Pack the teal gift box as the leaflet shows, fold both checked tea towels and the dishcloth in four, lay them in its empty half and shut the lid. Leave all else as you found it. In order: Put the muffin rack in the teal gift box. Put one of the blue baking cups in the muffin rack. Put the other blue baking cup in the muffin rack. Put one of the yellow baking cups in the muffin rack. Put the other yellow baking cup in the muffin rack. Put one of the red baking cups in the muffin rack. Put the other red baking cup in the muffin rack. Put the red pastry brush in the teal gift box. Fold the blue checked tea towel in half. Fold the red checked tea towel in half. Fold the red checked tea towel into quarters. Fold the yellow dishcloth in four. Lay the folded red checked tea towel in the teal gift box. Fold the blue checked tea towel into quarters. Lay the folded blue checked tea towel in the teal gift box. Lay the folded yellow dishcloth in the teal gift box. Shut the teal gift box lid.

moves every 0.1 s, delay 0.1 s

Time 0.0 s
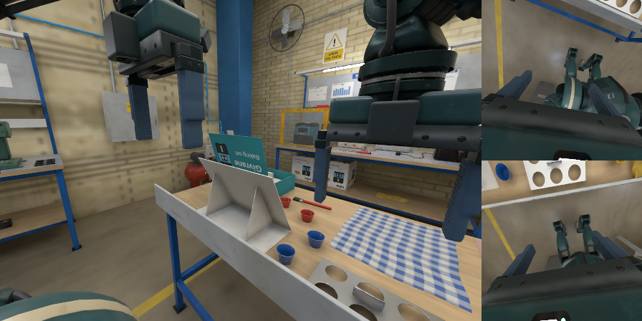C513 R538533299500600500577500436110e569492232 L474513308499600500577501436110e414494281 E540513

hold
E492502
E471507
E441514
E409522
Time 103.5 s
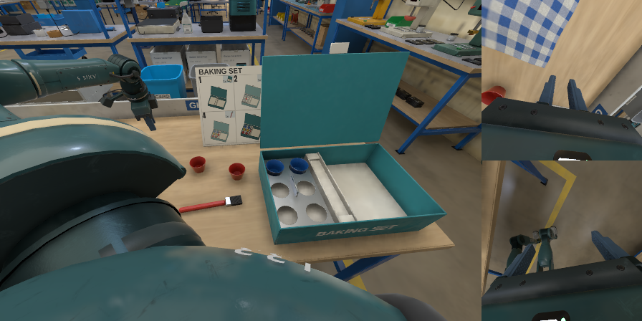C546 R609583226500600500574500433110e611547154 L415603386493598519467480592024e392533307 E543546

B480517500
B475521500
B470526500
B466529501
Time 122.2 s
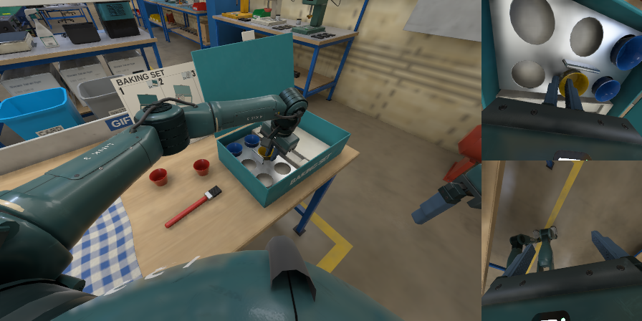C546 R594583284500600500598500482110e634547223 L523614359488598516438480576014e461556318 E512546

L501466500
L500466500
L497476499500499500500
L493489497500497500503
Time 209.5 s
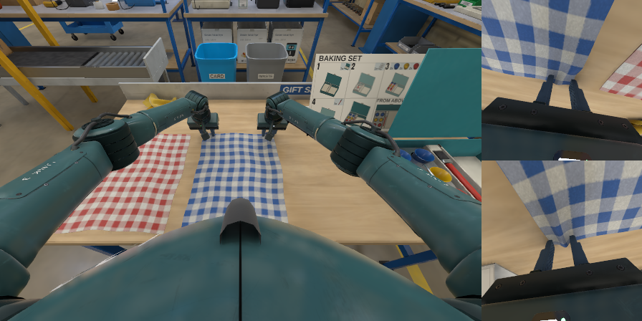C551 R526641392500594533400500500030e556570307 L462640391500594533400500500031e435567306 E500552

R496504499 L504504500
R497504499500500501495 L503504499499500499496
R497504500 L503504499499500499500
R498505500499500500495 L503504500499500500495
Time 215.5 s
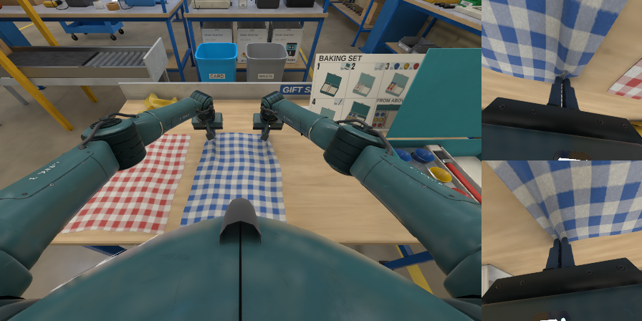C551 R523641391500594533400500499002e553570307 L466640391500594533400500500004e439567307 E500552

R500505500
L500504499
hold
hold
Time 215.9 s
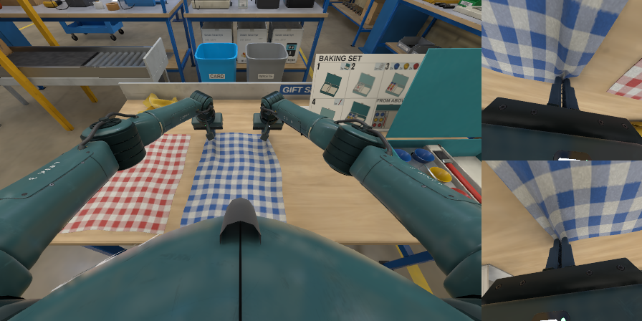C551 R523641392500594533400500499002e552570307 L466640391500594533400500500004e438567307 E500552

R500504500 L500505500
hold
hold
R500497498 L499498498500500500500
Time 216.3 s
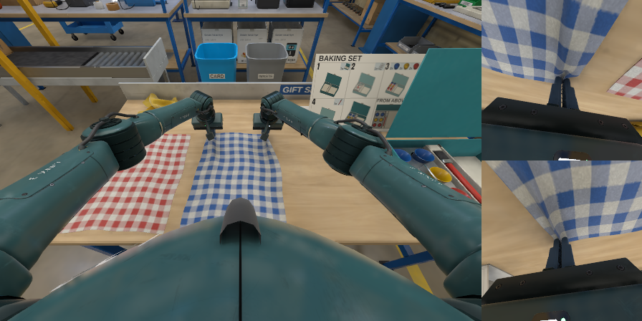C551 R523641392500594533400500500002e552570307 L466640391500594533400500500004e438567307 E500552

R500489497500500501500 L500490497
R501479495501500501500 L499480495501500501495
R501473492502500500500 L500474493502501501500
R500473490502500500500 L499472490502500500500
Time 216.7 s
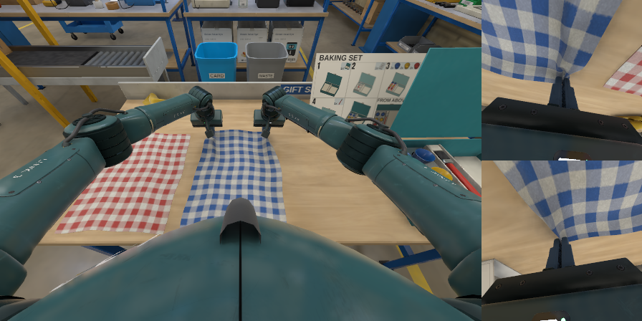C551 R523634389499594534400500500002e559569307 L466634389499594534400499500002e432565306 E500552

R500474489 L499474488501500500500
R500474486501500500500 L499475486501500500500
R500475484501500500500 L500476484501500500500
R500477483501500500500 L500476483502500500500
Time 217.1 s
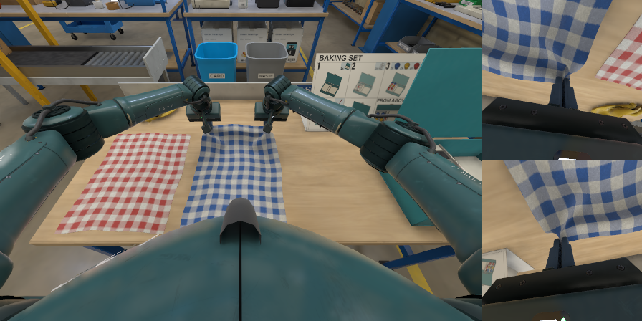C551 R523623384500593537400500500002e570567307 L466622383500593537400500500002e421560305 E500552

R500478482501500500500 L499478482
R500479480501500500500 L499479481501500500500
R500480479501500500500 L500479480501500500500
R500481478501500500500 L500481478501500500500
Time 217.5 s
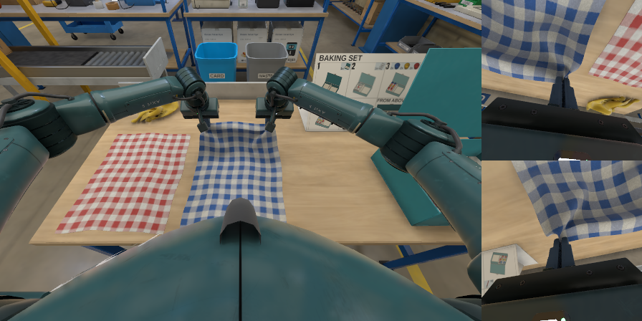C551 R523612374499592539400500500002e581565305 L466611374500592540400500500002e410554303 E500552

R499482477501500500500 L499482477501500500500
R499485476501500500500 L499485476501500500500
R499487475501500500500 L499487475
R500489475501500500500 L499489475501501501500
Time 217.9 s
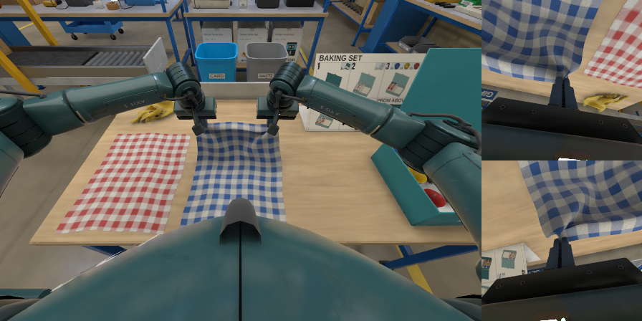C551 R523606365499591541400499500002e586564303 L466605365500591541400500500002e404552300 E500552

R500490474501500500500 L500490474
R499492473501500499500 L499492473501500500500
R499493473501500499500 L499492473501500500500
R499494472501500500500 L500494472501500500500
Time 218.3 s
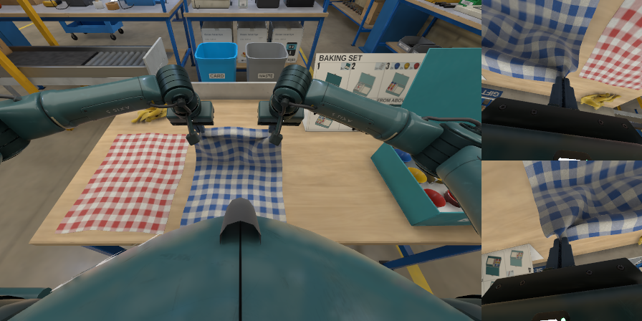C551 R522601352500590543400500500002e591563301 L466600352500590544400500500002e397550296 E500552

R500495472501500500500 L500495472501500500500
R500496478501500500500 L499497477501500500500
R499498484 L499499485
R500500492 L500500493
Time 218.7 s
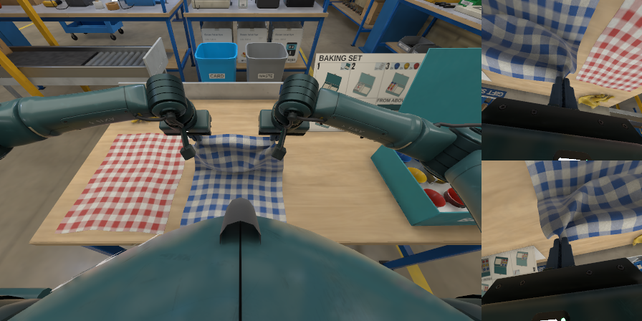C551 R522599342499589545400499500002e594564299 L466598342500589545400500500002e394550294 E500552

L500500498
hold
hold
hold
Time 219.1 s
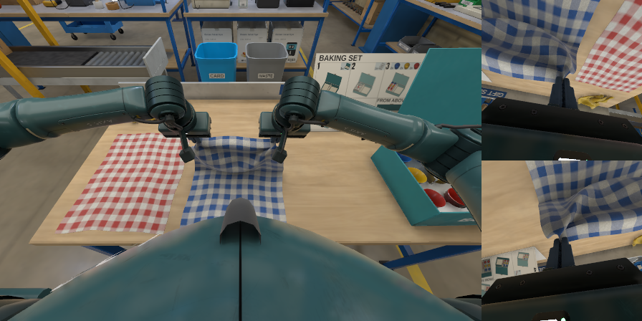C551 R522599342499590545400499500002e594564299 L466598341500589545400500500002e394550293 E500552

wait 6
R500500501 L500500501
R500500502 L500500502 B498500500
R500500503 L500500503 B497500500
R500500504 L500500504 B495500500
R500500505 L500500506 B494500500
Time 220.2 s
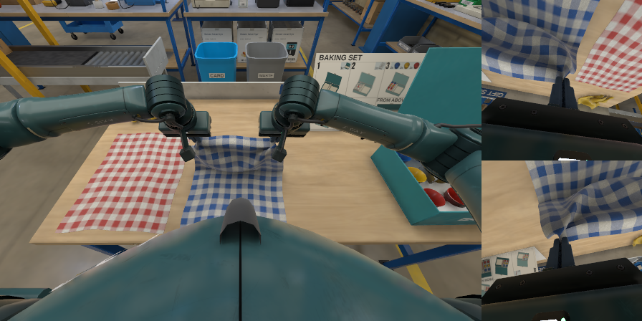C551 R522599342499590544400499500002e594564299 L466599342500589545400500500002e394550294 E500552

R500500507 L500500507 B493500500
R500500508 L501499507 B493500501
R500500509 L501500509e503496503 B491500501
R500499510 L500500511 B490500500
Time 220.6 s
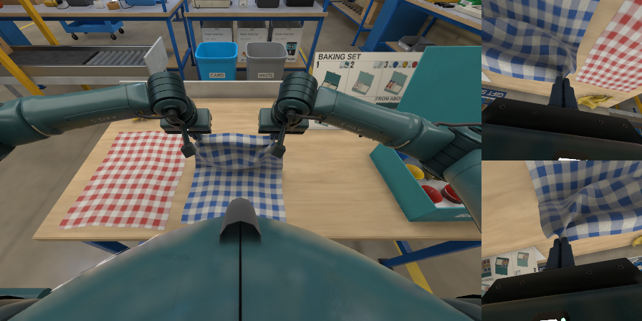C551 R522599345499590544400499500002e593564299 L466598345500589545400500500002e395550294 E500552

R500499510 L500500511 B489500500
R501499512 L500499512 B488500501
R501500513 L500500513 B487500501
R500500514 L501500513 B486500500
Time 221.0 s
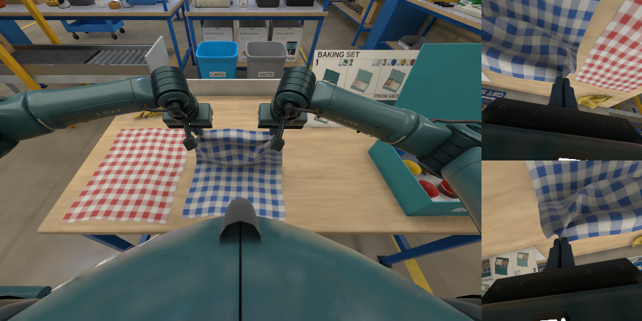C551 R522599351499590544400499500002e592563300 L466598351500589545400500500002e397549295 E500552

R500500514 L501500514 B486500500
R501500515 L500500515 B485500501
R501500515 L500500516 B485499501
R500499515501501500500 L501499516 B484500501
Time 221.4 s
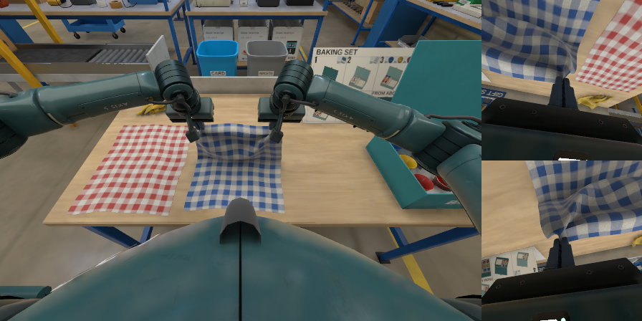C551 R522599356499590544400500500002e590562301 L466598356500590545400500500002e399549297 E500552

R501499516 L501499516 B484500501
R500500517 L500500517501501500500 B483500501
R500500517 L500500517 B483500500
R501499516 L501500517 B483500500
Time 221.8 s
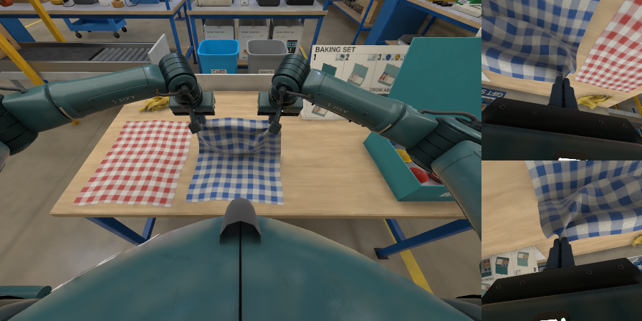C551 R523599363500589545400500501002e588562303 L466598364500589545400500501002e402549299 E500552

R501499516 L500500517 B483500501
R500500517 L500500517 B483500501
R500500517 L500499516 B484500501
R501500516 L501499516 B484500501
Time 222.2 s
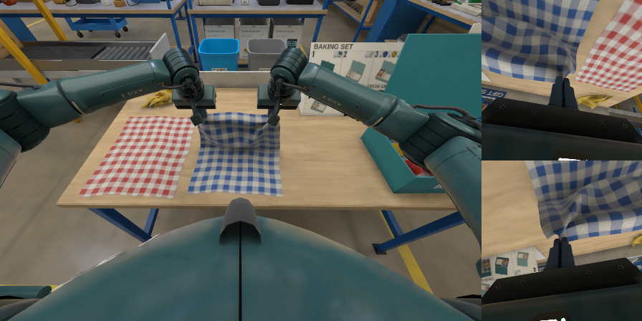C551 R523599371500589545400500501002e584561305 L466598371500589545400500501002e405549301 E500552

R501500516 L501500516 B484500501
R501499515 L501500515 B485500500
R500499514 L500500515 B486500500
R500501514 L500501515 B486500501
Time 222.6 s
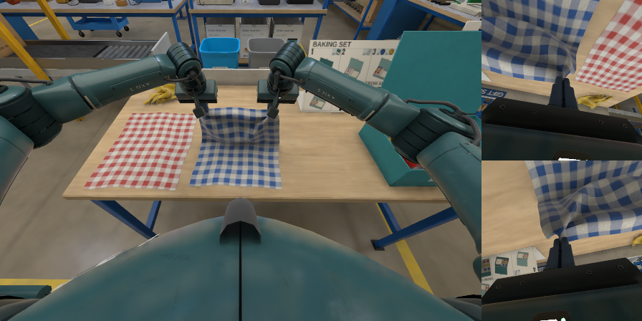C551 R523598378500589545400500501002e581559306 L466598378500589545400500501002e410549303 E500552

R501501513 L500500513 B486500501
R500499512 L501499512 B487500501
R501499512 L501500512 B488500500
R500500511 L500501511 B489500500
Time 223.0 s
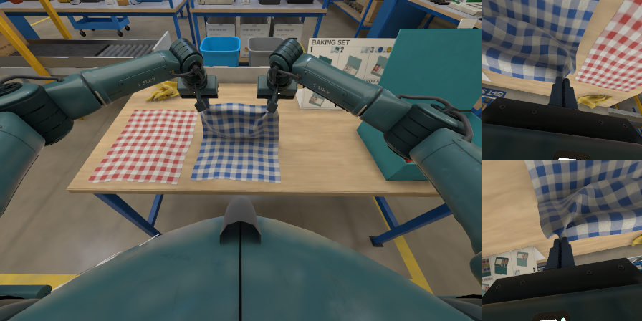C551 R523599384500589545400500501002e576558307 L466598385500589545400499501002e415549305 E500552

R500500509 L500500510 B491500500
R500500508 L500499509 B492500501
R500500508 L501500508 B492500501
R500500506 L500500506 B493500500
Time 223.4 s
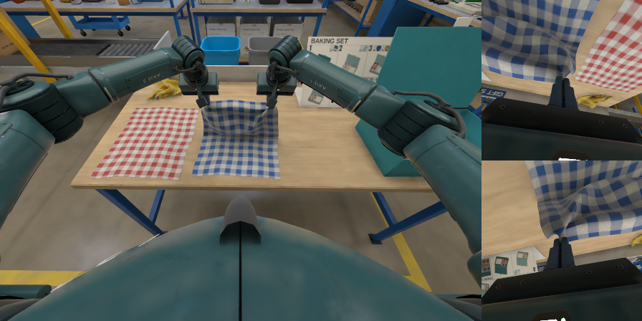C551 R523599388500589545400500501002e574557309 L466598388500589545400500501002e417549306 E500552

R501500505 L500500504 B495500500
R501500504 L501500504 B496500500
R500500503 L501501503
L500500502 B499500500
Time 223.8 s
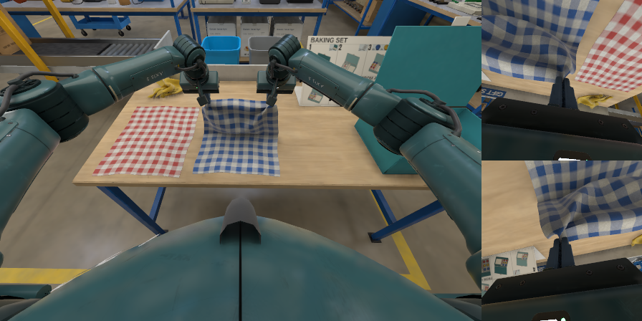C551 R523599390500589545400500501002e572557309 L467598391500589545400500501002e420549307 E500552

R500500501 L499500501
hold
hold
hold
